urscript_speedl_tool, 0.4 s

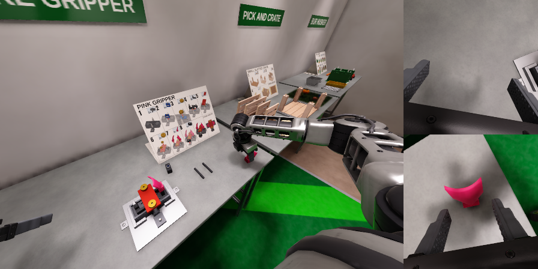R 215 467 450, 35 93 14, 39 0 -92, 58. L -426 349 121, -6 81 58, 100 0 9, 110. Base. Camera 525, 0 61 79, 100 0 0

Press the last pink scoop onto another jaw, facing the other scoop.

speedl(in_tool([-0.020, 0.002, 0.087, 0.00, 0.00, 0.00]), a=5) # right
rq_move(120) # right
speedl(in_tool([0.000, 0.000, 0.000, 0.00, 0.00, 0.00]), a=5) # left
rq_move(0) # left
set_base([0.000, 0.000, 0.000])
